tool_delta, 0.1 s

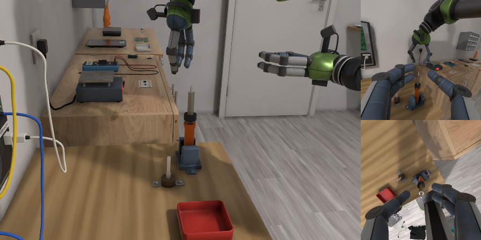R 4 223 854, 1 100 0, 32 -1 95, 43, tips 0 -30 146, 12 30 147, -12 30 147. L 200 183 776, -92 -1 39, 39 1 92, 26, tips 0 22 145, 12 -21 146, -12 -21 146. Camera 491, 1 40 92, 100 -4 0

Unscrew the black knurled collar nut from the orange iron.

R476498557500500500492t500501500i500499500m500499500 L500500500t500500500i500500500m500500500
